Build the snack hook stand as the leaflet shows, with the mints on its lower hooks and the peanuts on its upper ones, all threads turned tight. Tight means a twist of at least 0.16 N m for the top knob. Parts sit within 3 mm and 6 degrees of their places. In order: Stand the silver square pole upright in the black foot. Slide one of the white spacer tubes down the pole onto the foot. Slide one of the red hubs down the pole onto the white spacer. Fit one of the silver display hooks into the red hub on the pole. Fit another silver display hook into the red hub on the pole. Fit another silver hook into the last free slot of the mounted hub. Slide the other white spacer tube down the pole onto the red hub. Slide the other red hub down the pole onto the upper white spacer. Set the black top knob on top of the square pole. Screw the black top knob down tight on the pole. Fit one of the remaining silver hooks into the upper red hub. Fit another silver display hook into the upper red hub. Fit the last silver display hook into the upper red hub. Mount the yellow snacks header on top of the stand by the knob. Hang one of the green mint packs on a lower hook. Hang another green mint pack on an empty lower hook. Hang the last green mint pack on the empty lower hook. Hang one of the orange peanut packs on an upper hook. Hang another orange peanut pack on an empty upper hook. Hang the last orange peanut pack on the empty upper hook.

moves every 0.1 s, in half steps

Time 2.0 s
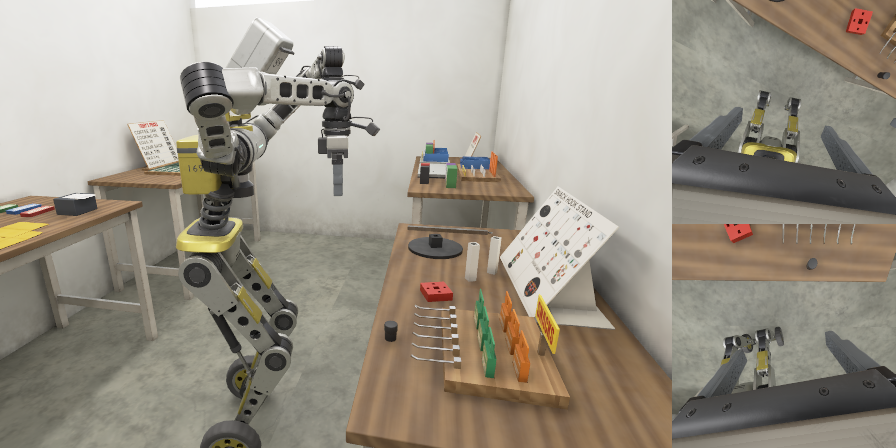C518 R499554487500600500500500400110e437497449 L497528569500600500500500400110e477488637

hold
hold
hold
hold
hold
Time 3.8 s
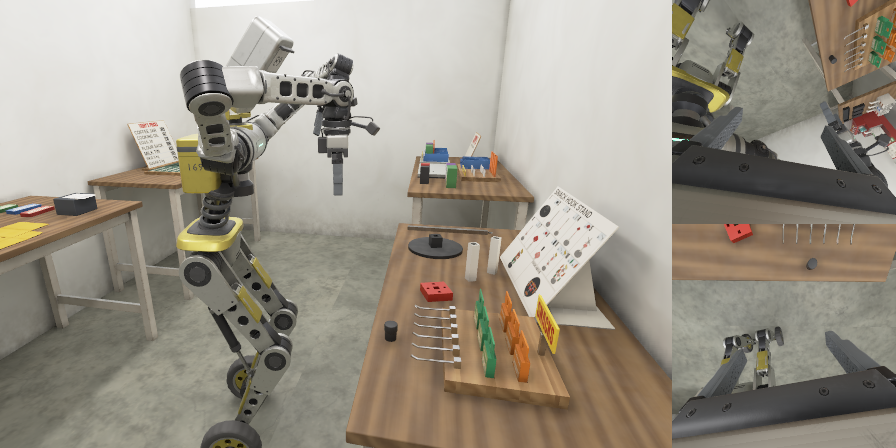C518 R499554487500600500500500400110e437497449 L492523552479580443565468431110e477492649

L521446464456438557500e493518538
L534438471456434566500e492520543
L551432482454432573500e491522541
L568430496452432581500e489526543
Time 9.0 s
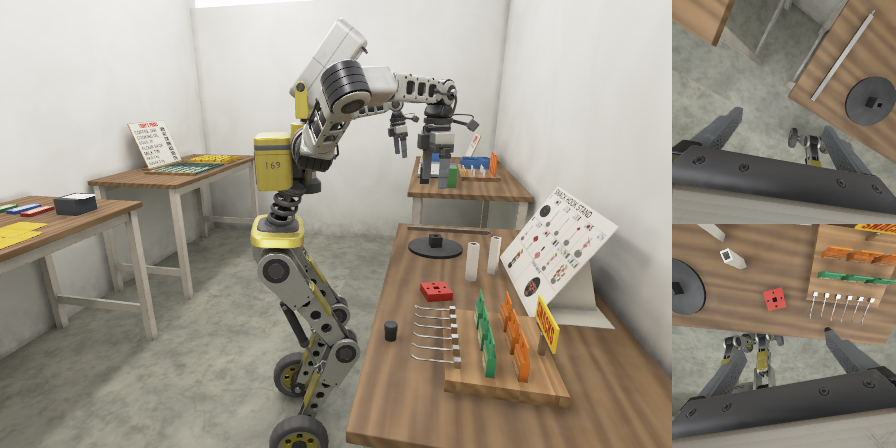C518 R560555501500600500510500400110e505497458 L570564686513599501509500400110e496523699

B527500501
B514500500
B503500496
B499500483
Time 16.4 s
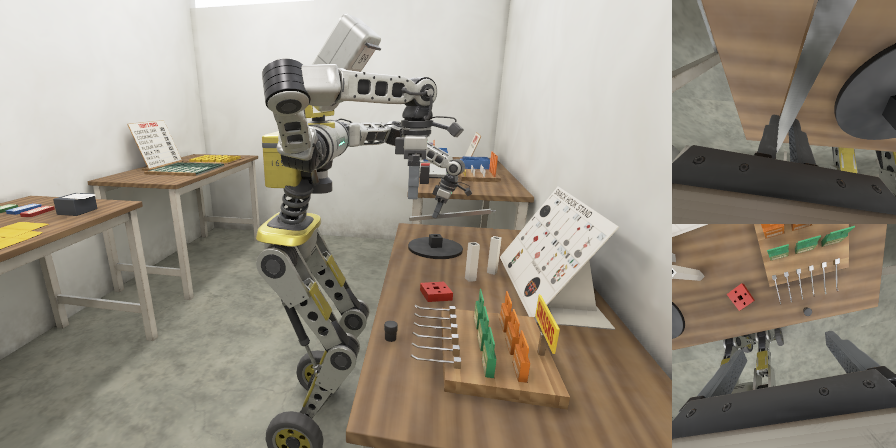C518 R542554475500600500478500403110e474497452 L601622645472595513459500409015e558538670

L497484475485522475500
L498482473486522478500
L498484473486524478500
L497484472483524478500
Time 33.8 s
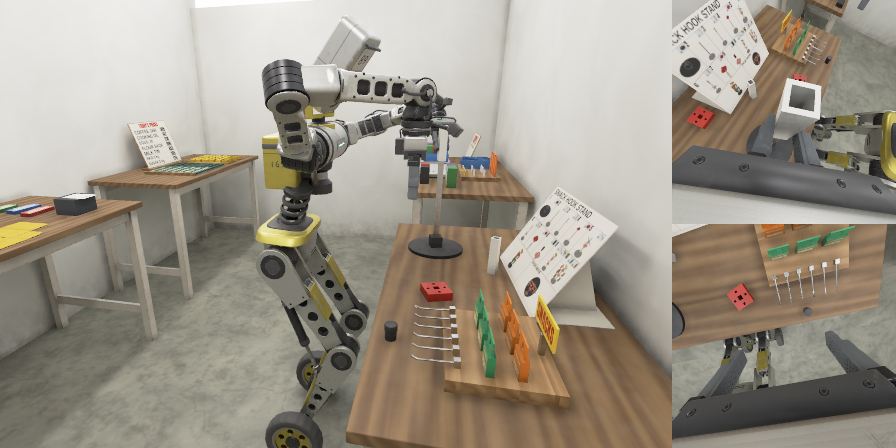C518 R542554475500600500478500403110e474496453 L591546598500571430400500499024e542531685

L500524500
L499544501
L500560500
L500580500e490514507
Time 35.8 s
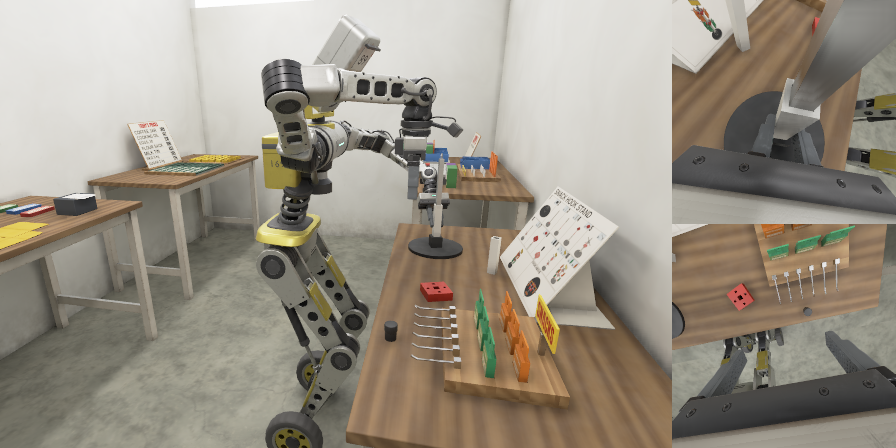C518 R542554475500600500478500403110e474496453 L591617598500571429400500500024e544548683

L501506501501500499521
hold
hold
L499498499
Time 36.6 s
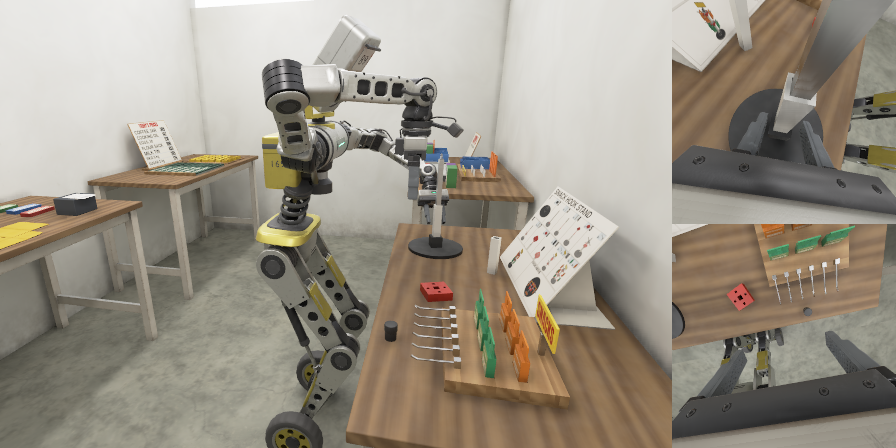C518 R542554475500600500478500403110e474496453 L591613602501571430400501500045e542547685

L495460548500496500500
L487464560501492501500
L474472570503486500500
L466478581506480500500
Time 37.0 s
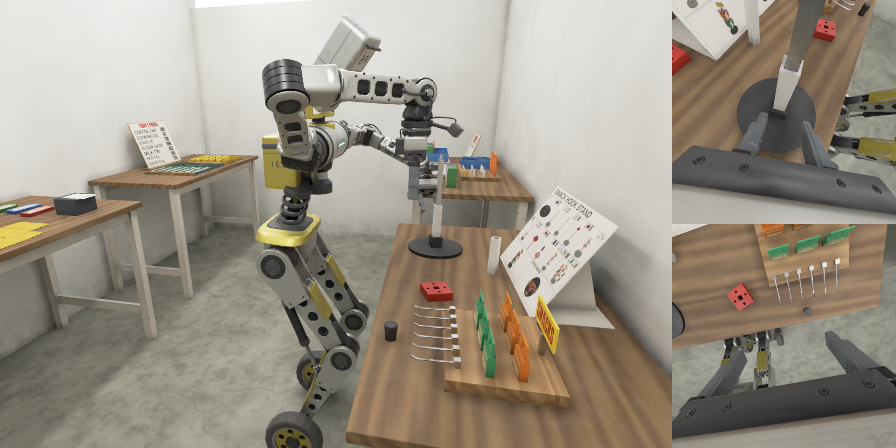C518 R542554475500600500478500403110e474496453 L587606616507572431400501491045e531542691

L459484588506476503500
L457486590506476503500
L457484590507476501500
L457484590507476501500
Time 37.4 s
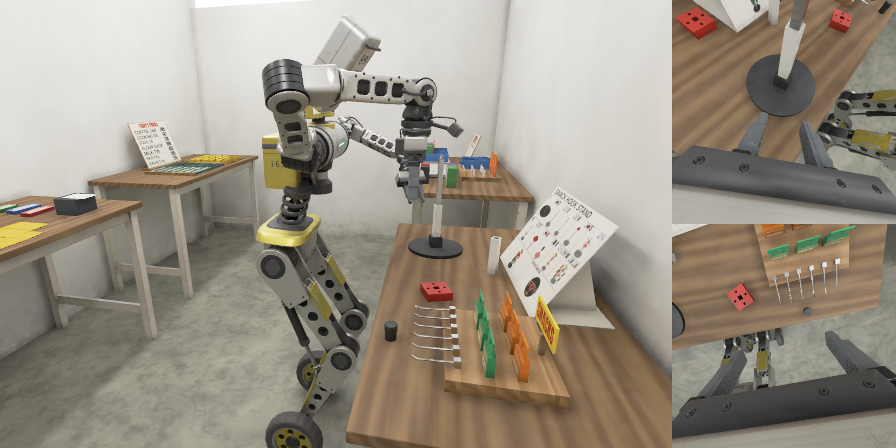C518 R542554475500600500477500403110e474496453 L578602636518576438404501473045e510535698

L457484590506476503500e404476504
L457486590506476503500
L457486590506476503500
L456486591504476504500
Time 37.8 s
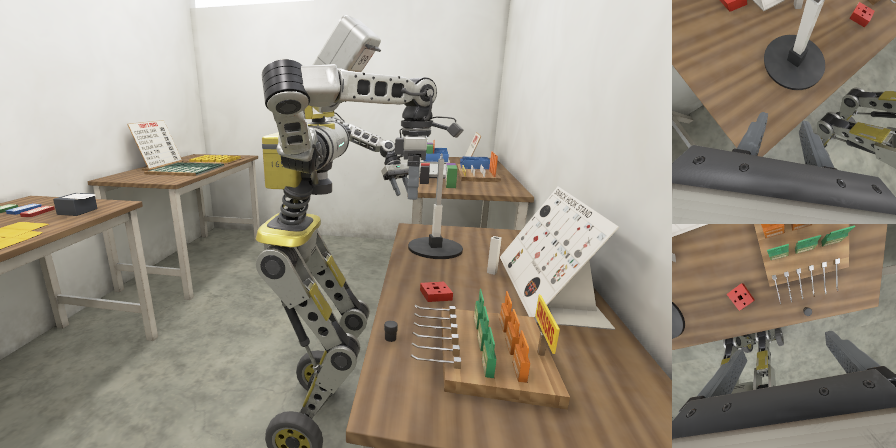C518 R542554475500600500478500403110e474496453 L569599656528579445410501456045e490529697

L456484591504476504500
L457484590506476503500
L457484590506476503500
L456484591504476504500
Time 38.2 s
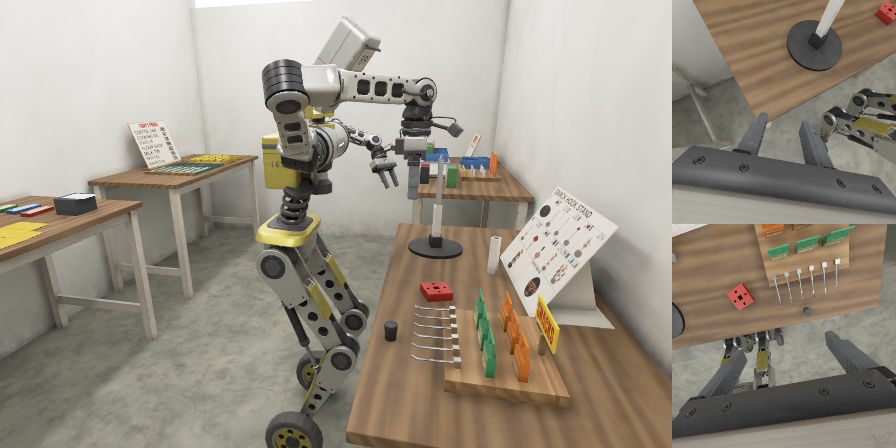C518 R542554475500600500477500403110e474496453 L559595676535581454420500440045e474525693

L456486591506476506500
L456486591506476506500
L456484591504476504500
L455484593504474504500
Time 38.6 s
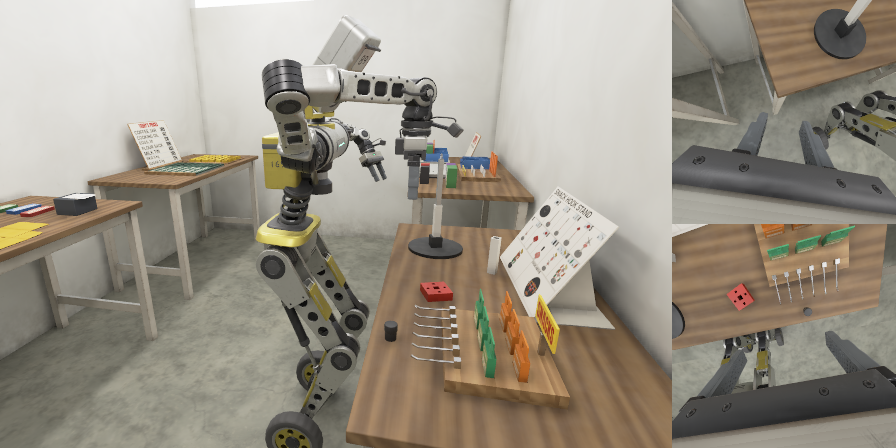C518 R542554475500600500478500403110e474496453 L550592693539584462431500428045e465523688

L460486581504478504500
L470490563504484504500
L482494538503490503500
L493498516
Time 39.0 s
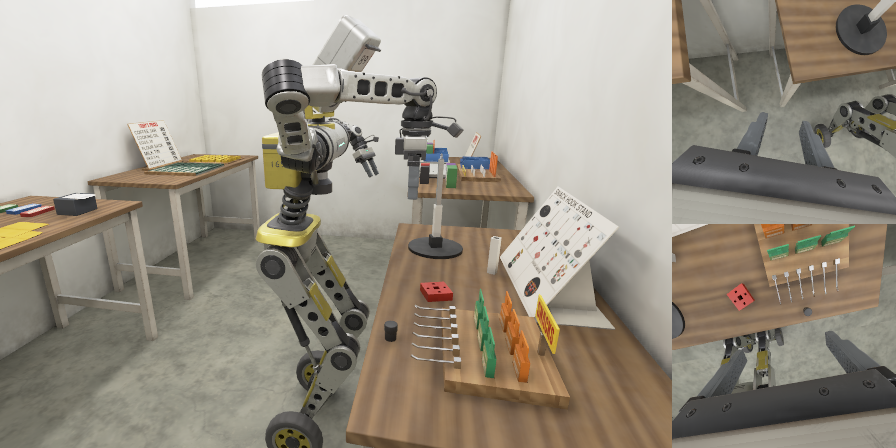C518 R542554475500600500478500403110e474496453 L544590707542586470441500419045e462522687

L500500503500498500500
L500500500
hold
B500500499
B500500494
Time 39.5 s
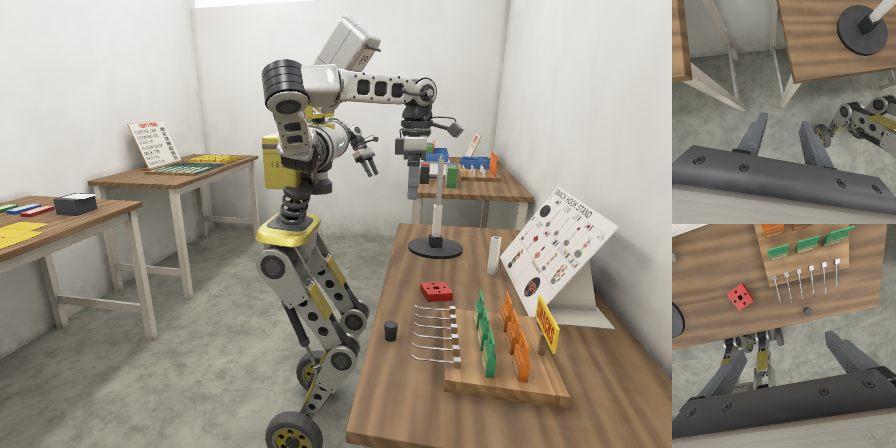C518 R542554475500600500477500403110e474496453 L543590708542586470442500419045e462522686

B500500487
B500500480
B500500474
R499500499 L501500499 B500500467
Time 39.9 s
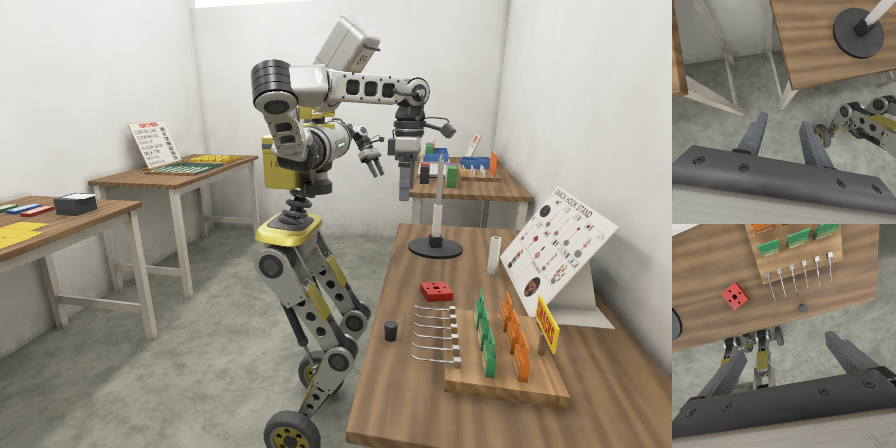C518 R537554472500600500472500404110e467496453 L551590704540586468437500422045e469522687

B500500461
L501500499 B500500455
B500500449
B500500444
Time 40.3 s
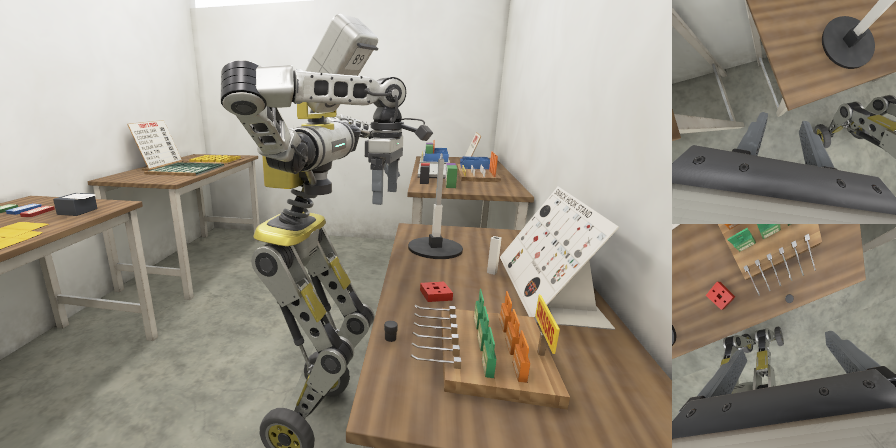C518 R522554464500600500459500409110e451497455 L568590692536586463427500431045e484522687

L501500499 B500500439
B500500435
L500500500500502500500 B500500430
L500500500 B500500427
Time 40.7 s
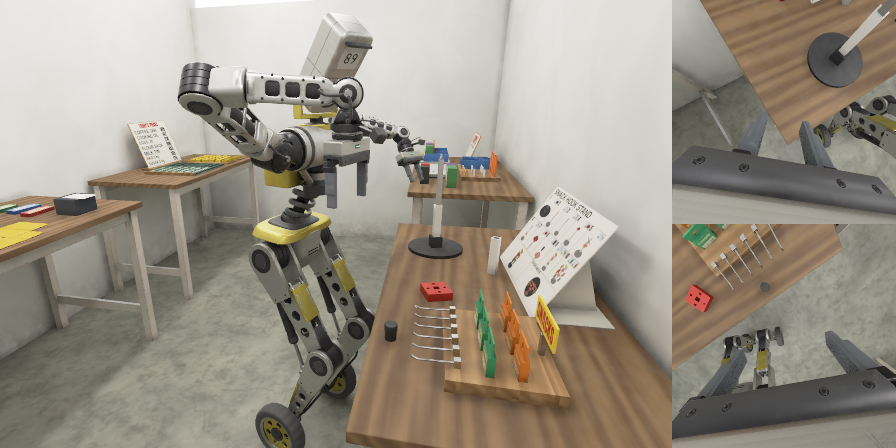C518 R503554458500600500445500417110e428497462 L587590674529586457417500445045e507522683

R497500500 B500500424
B500500421
B500500419
B500500417
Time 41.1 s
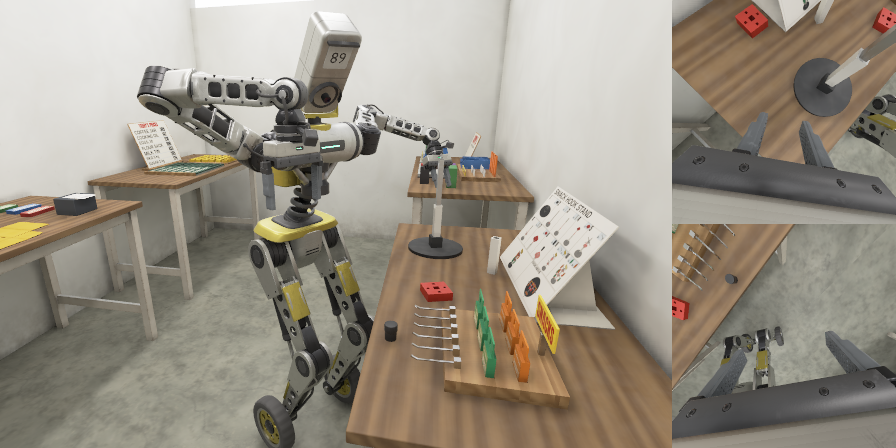C518 R475554454500600500427500432110e403497477 L608590645517586451406500467045e532522672

B500500416
B500500416
B500500416
B500500417
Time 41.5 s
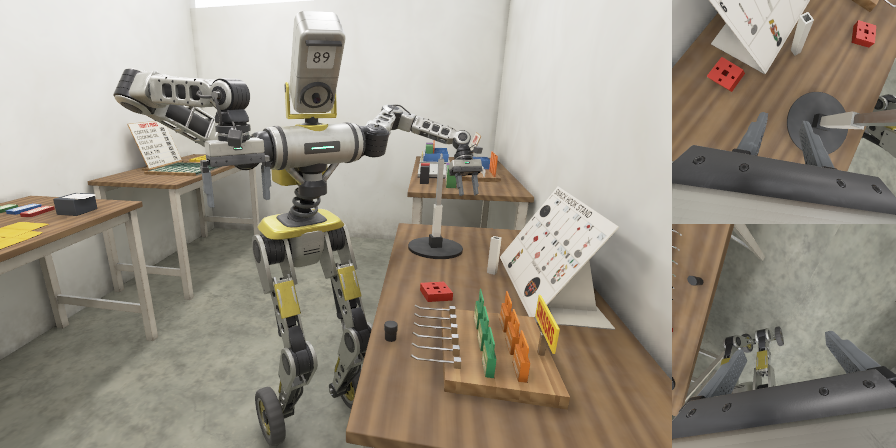C518 R445554458500600500412500453110e381497498 L622590609504586449400500492045e556522654

B500500418
B500500419
B500500421
B500500425
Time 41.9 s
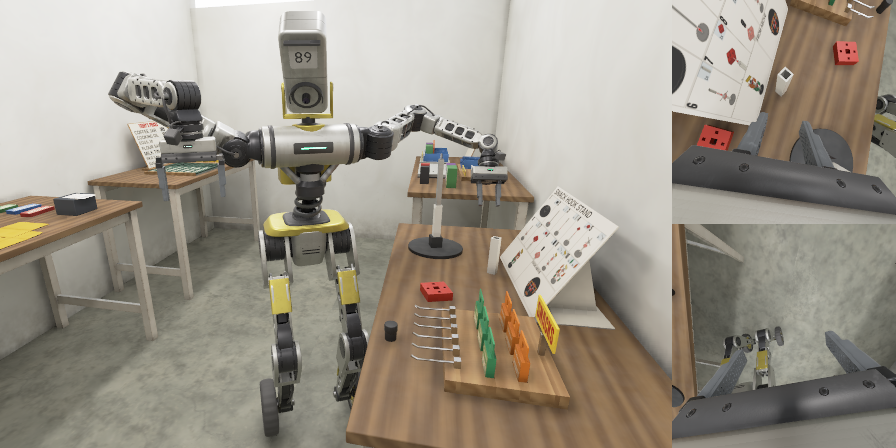C518 R415554471500600500402500479110e366497524 L626590567490586449402500519045e574522632

B500500428
B500500432
R501500499 B500500436
B500500441
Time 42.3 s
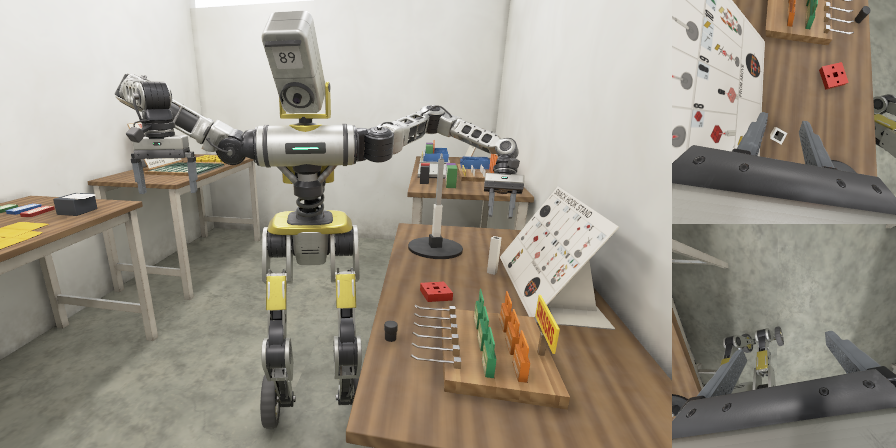C518 R397554484500600500400500498110e358497547 L623590539481586452407500537045e584522610

B500500446
B500500451
L501500501 B500500457
B500500463
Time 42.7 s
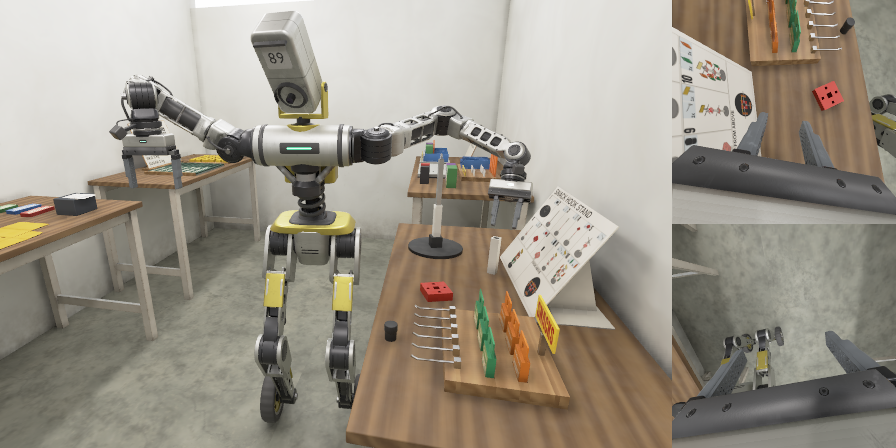C518 R383554499500600500401500515110e356497565 L615590514473586456415500553045e588522593

B500500469
B500500475
R501500499 L501500501500498500500 B500500482
L500500503 B500500489
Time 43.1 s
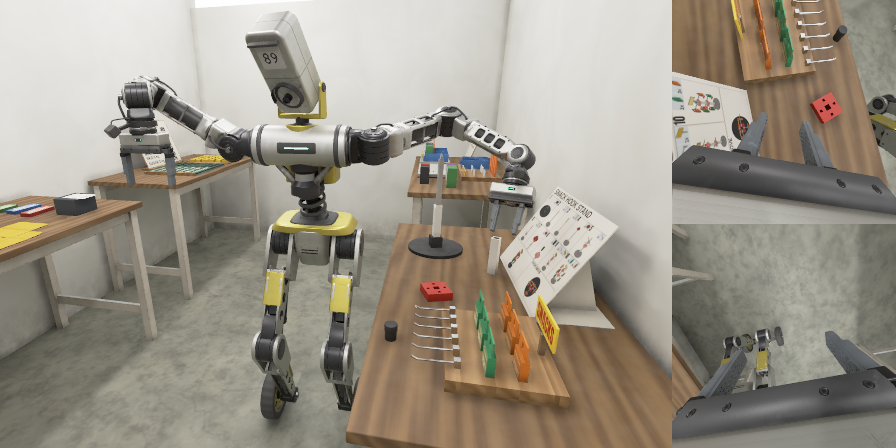C518 R378554506500600500403500523110e356497575 L610590503470586458419500559045e590522584

L500500503
B494500500
B483500501
B471500500
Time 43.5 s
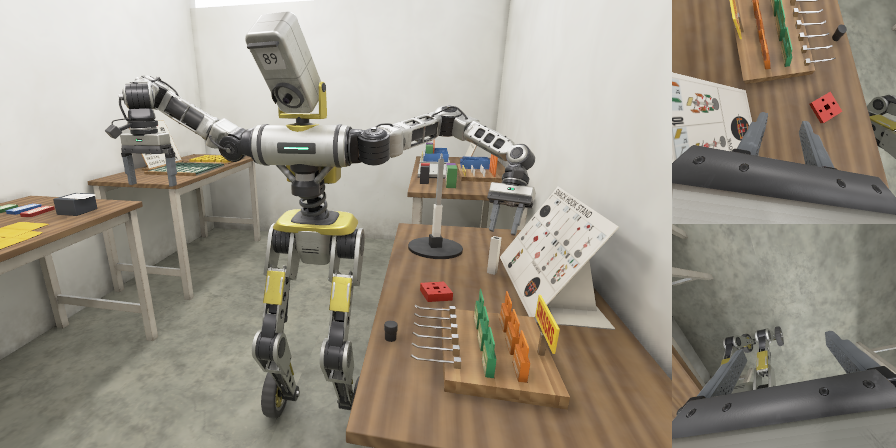C518 R378555509500600500403500524110e356496578 L610590505470586459419500559045e590522587

B460500499
B451500499
B444500500
B439500500
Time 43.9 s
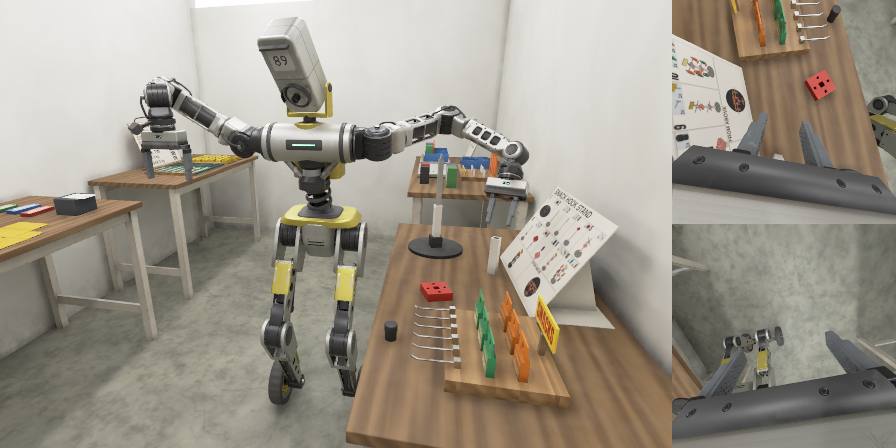C518 R383554529500600500403500524110e361496598 L615590525470586459420500559045e595522607

B436500499
B435500499
B437500500
B441500500
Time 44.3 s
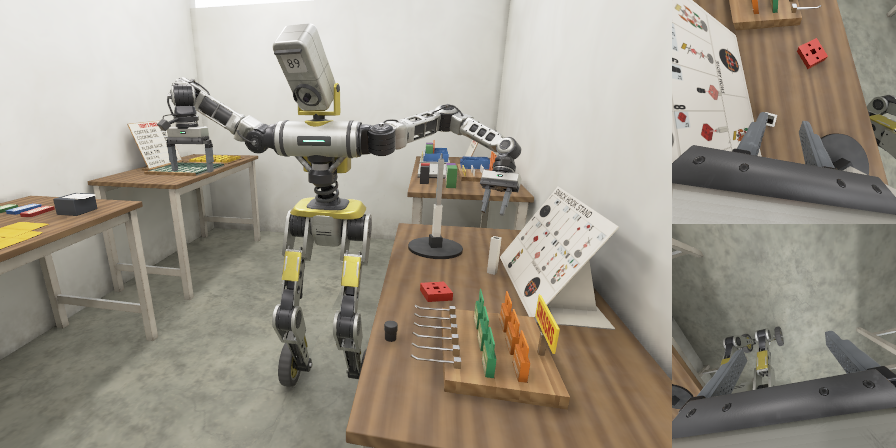C518 R389554557500600500403500524110e368496626 L622590553469586458420500560045e602522634

B447500499
B454500499
B463500500
B474500500
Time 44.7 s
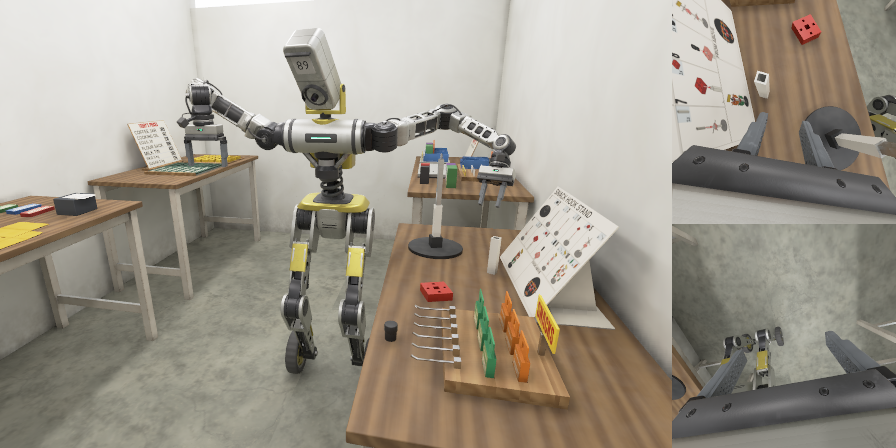C518 R394554578500600500403500524110e373497646 L626590573469586458420500560045e607522654

B486500500
hold
hold
hold
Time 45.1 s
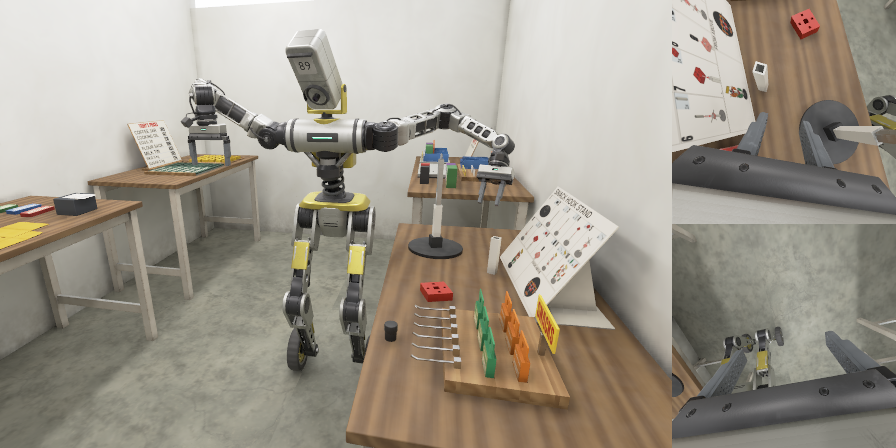C518 R395554580500600500403500524110e373497650 L627590576469586459420500560045e607522657

hold
hold
hold
L517514508501496499500
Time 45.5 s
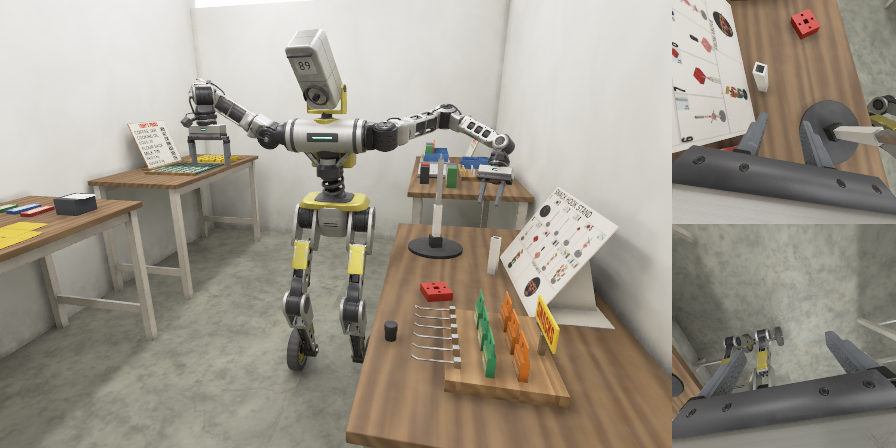C518 R395554580500600500403500524110e373497649 L627590576469586459420500560045e607522657

L537530516501490499506
L558546523501484499500
L573558529504482499531
L580564533506480497500
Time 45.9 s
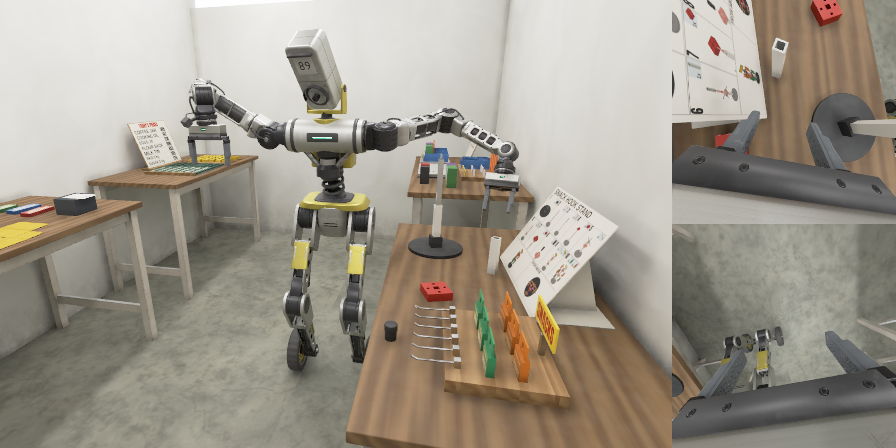C518 R395554581500600500403500524110e374497649 L639599581475587457414500551080e609526656

L583566533506480497519
L583564536506478497500
L581564534506478497500
L581564534507480496500
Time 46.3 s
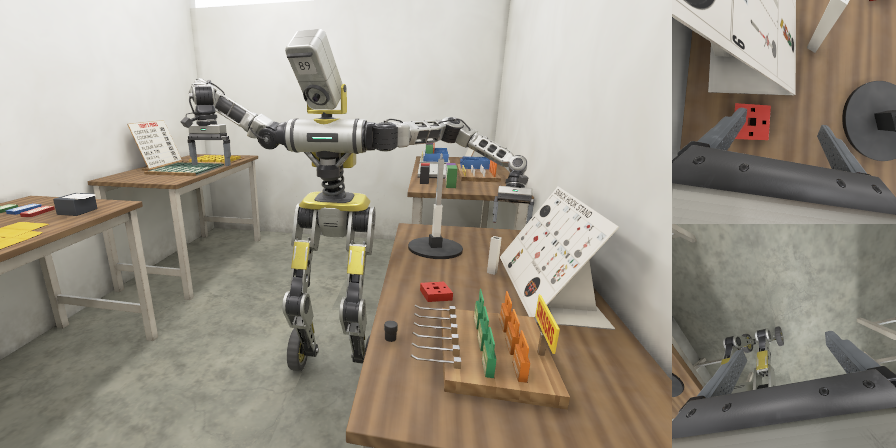C518 R395554581500600500403500524110e373497649 L657613588483589457407499537099e613536650

L578562531506480497500
L563550527504484499500
L544534518503488497500
L521516510
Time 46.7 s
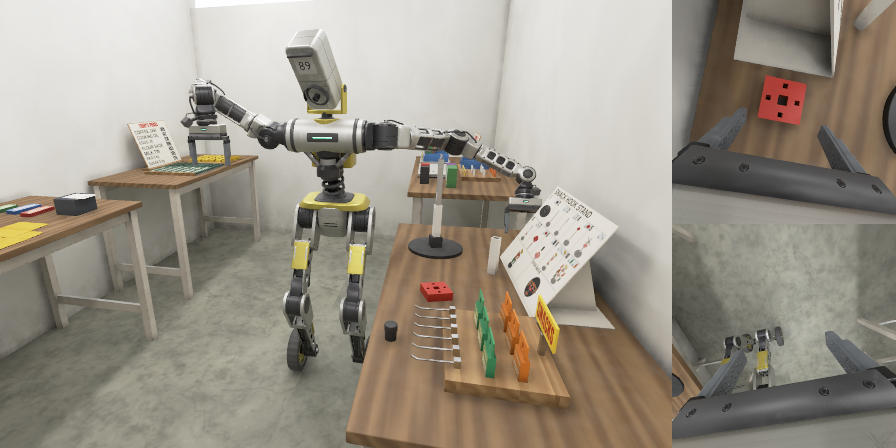C518 R395554581500600500403500524110e373497649 L670624594489590458403500526099e615546642

L507506504501498499500
L501500501
hold
hold
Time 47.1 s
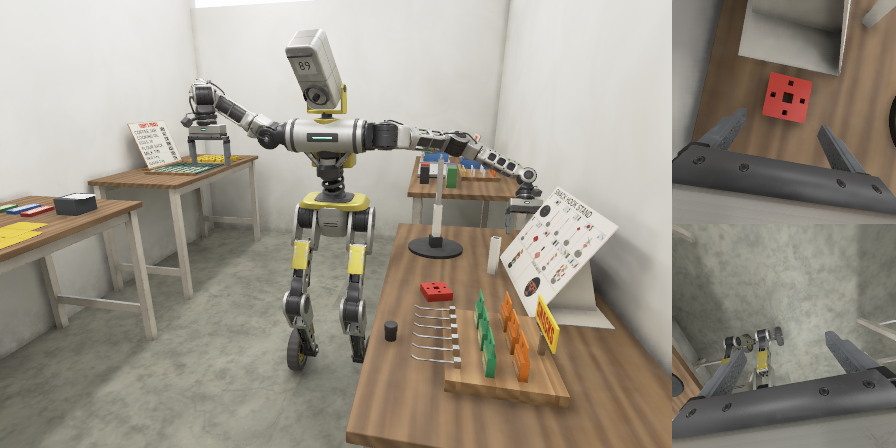C518 R395554581500600500403500524110e374496649 L671625594489591459403500525099e615546641

hold
L497520492
L494538483e497534489
L493544479501500499500e498540487
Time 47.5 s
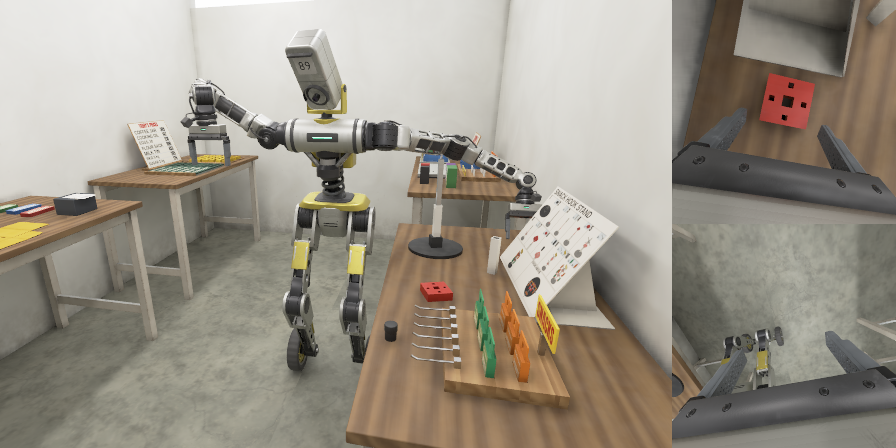C518 R395554581500600500403500524110e374497649 L670630592490591459403500525099e615550640

L494540483e497534486
L497532486e496530485
L498524490e496524487
L498516493e497518492
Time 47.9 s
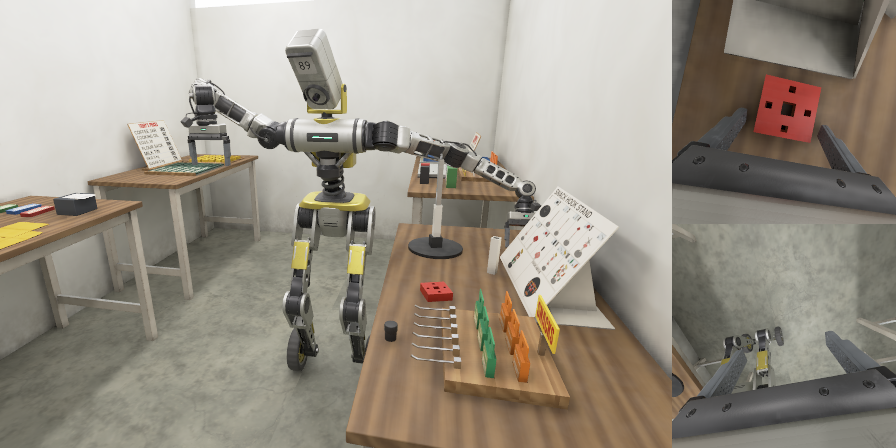C518 R395554581500600500403500524110e373496649 L669637589490591459403501525099e614557637

L499508496e499512496
L499504499
hold
hold
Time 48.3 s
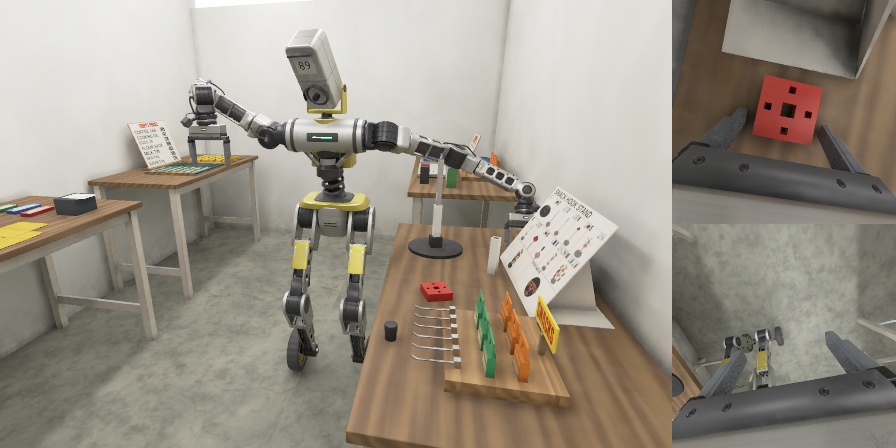C518 R395554581500600500403500524110e373496649 L669638589490591459403501525099e614558636

L500500500500500500460
L500500500500500500460
L500500500500500500460
L500500500500500500490
L500500500500500500490
L500500500500500500490
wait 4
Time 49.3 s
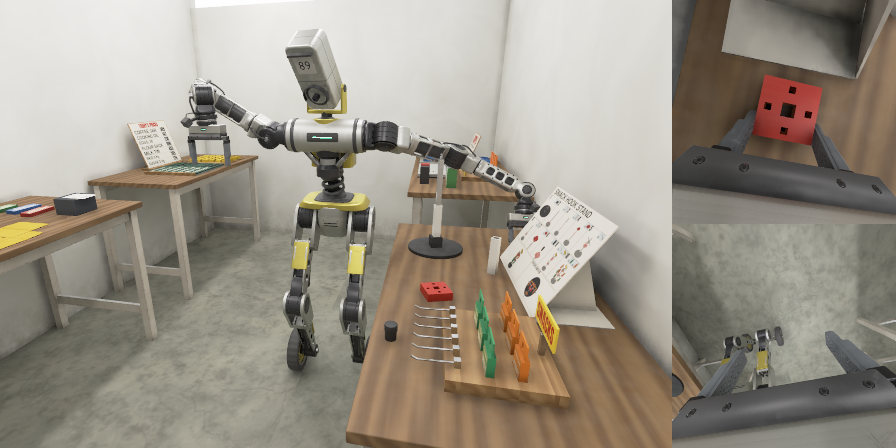C518 R395554581500600500403500524110e373496649 L669638589490591459403501525072e614558636

L500486500
L500468500
L500448500
L497430500
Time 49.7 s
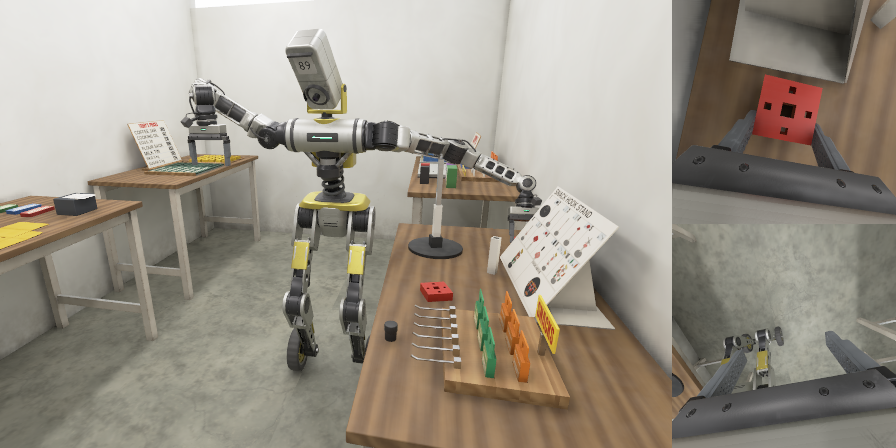C518 R395554581500600500403500524110e373496649 L669629589490591460403501525072e614554639

L494412497499498501500
L491398497499494501500
L489392497500494500500
Re501500499 L489392497500494500500e492436531
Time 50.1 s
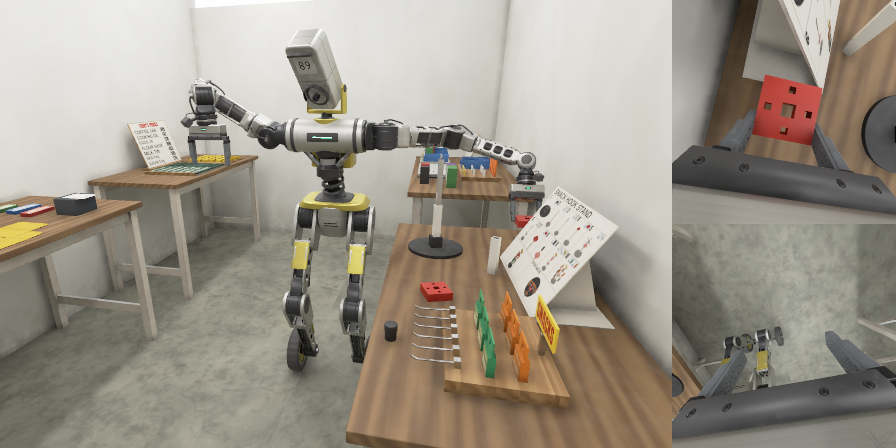C518 R395554581500600500403500524110e373496649 L667607588492591460402501521072e613541648

L487394496499494501500e490440524
L487394496499494501500
L489394497499494501500
L486394497499494501500
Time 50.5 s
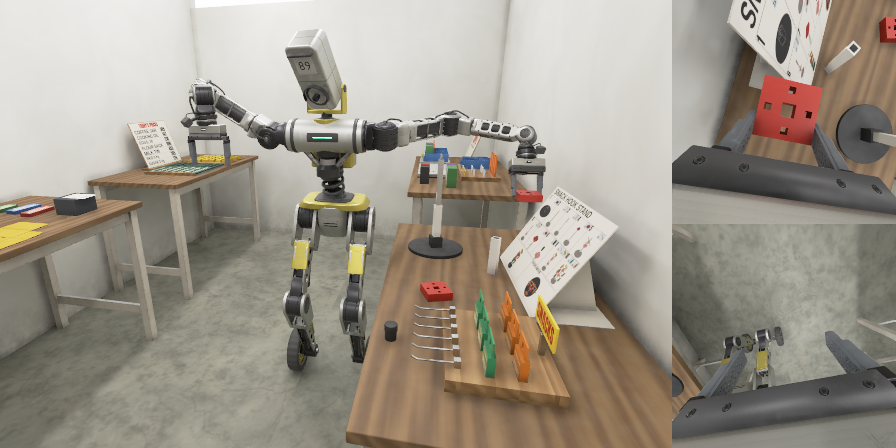C518 R395554581500600500403500524110e374496649 L665587588493591459401500517072e611529653

L484394496500494500500
L484394496500494500500
L484396496499492501500e486452503
L484396496499492501500e484452502
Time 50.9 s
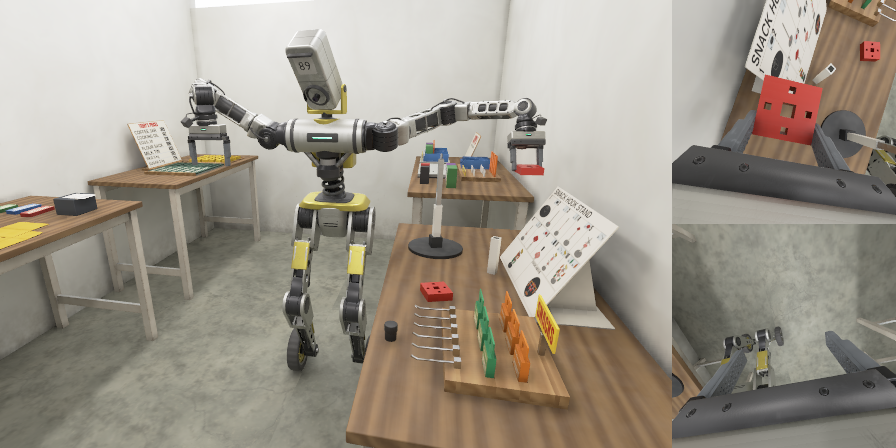C518 R395554581500600500403500524110e374496649 L661561587496591459401500511072e608518654

L483394495500492500500e483450497
L482398496500490500500
L483418495499492501500e489474497
L487442496497494500500e497494500
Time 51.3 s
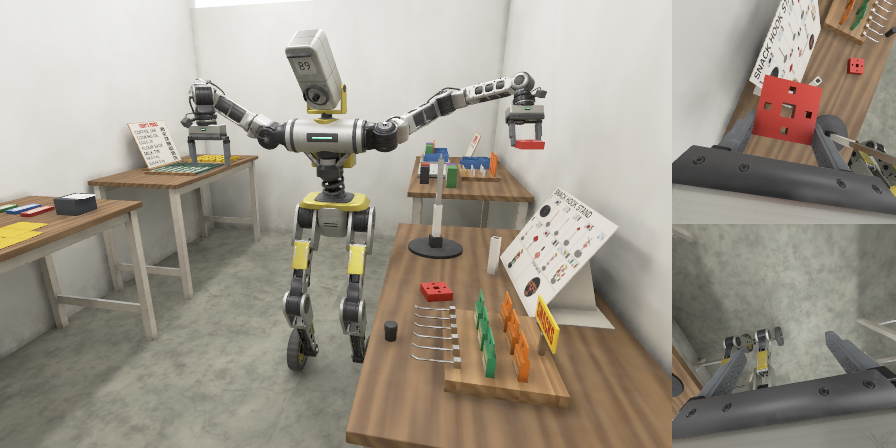C518 R395554581500600500403500524110e374496649 L657541586498591458400500504072e605509654

L493472499e501502501
L497492500500498500500e501502501
hold
hold
B501500500
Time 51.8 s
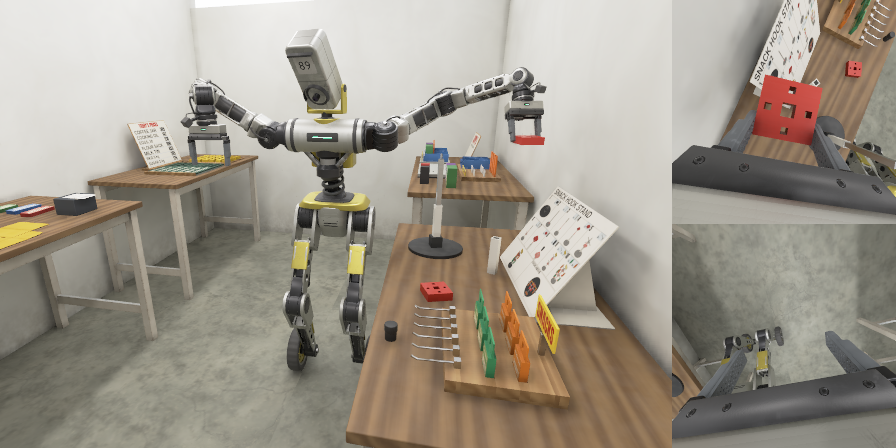C518 R395554581500600500403500524110e374496649 L657539586499591458400500503072e605509654

B504500500
B510500500
B517500500
B524500501
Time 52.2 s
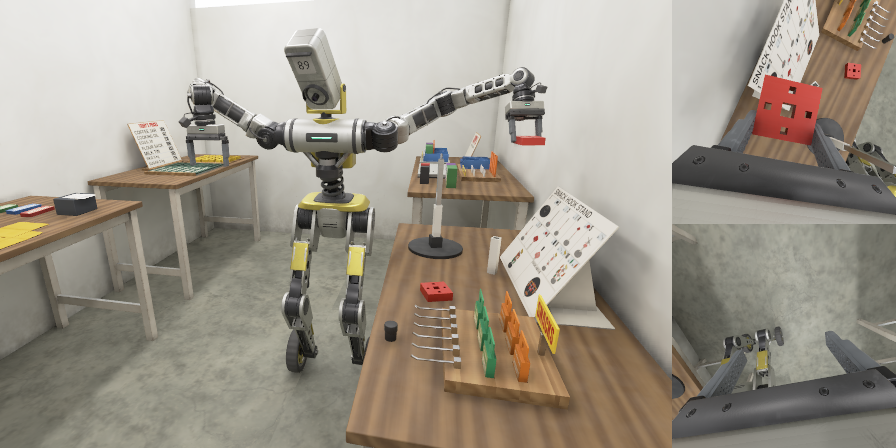C518 R394554578500600500403500524110e373496646 L656539583499591458400500503072e604510650

B531500501
B537500501
B543500500
B548500500
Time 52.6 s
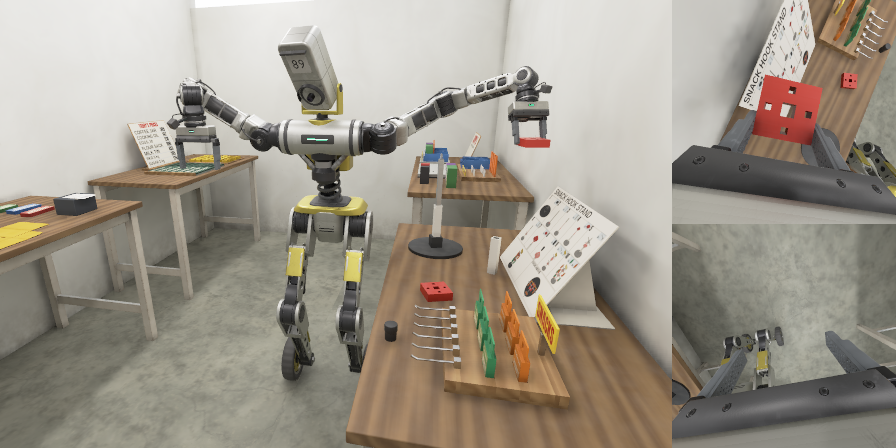C518 R390554561500600500403500524110e369496630 L652539567499591458400500503072e600510635

B553500501
B558500501
B562500501
B565500501
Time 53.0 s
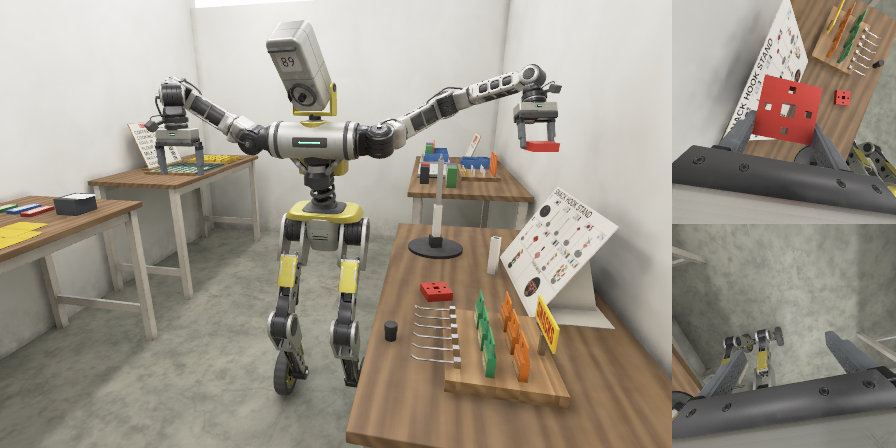C518 R385554537500600500403500524110e363496606 L647539543499591458400500503072e594509611

B568500501
B570500501
B571500501
B572500502
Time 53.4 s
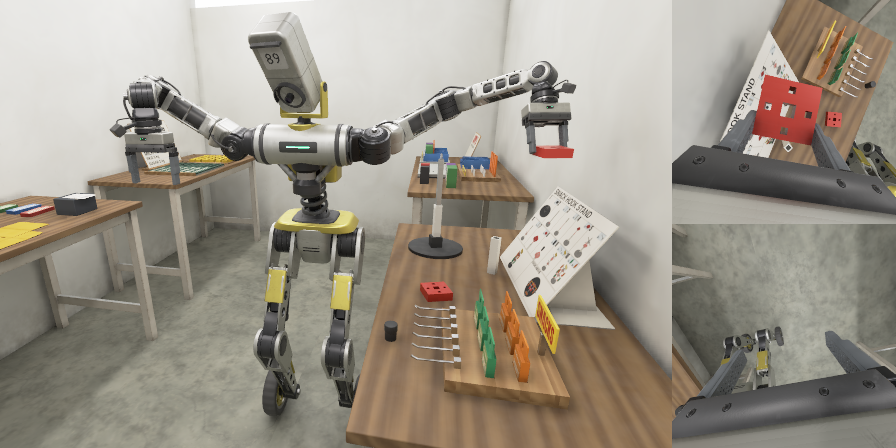C518 R378554507500600500403500523110e356496576 L640539514499591458400500502072e587509582

L500498500 B572500502
B571500501
B570500501
B568500501
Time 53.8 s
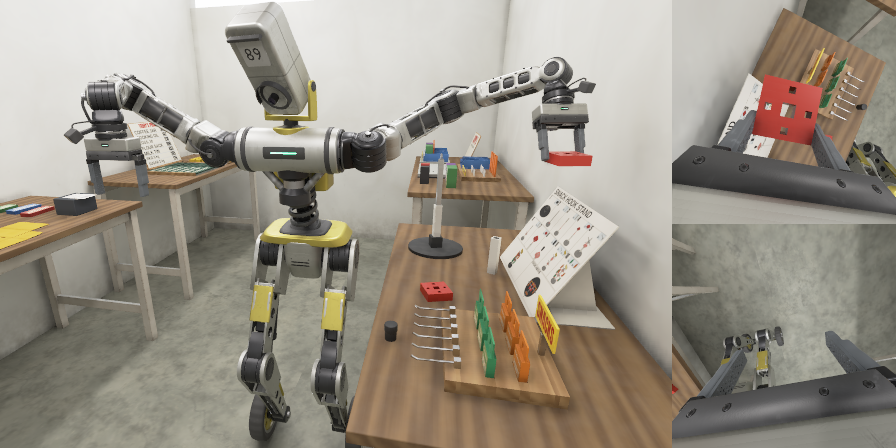C518 R371554476500600500403500523110e349496545 L633539484499591458400500502072e580509552

B565500501
B561500501
B557501501
B552501501
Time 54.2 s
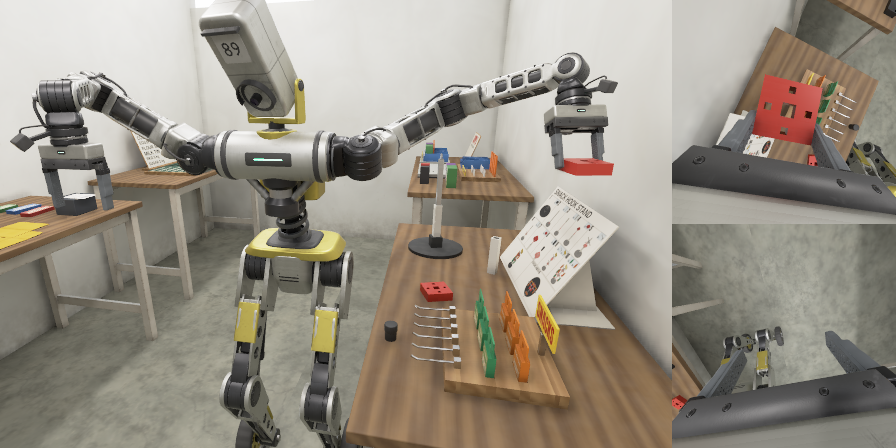C518 R365554449500600500403500522110e343496518 L627539458500591458400500501072e574509526

B547500501
B542499501
B536500500
B530500500
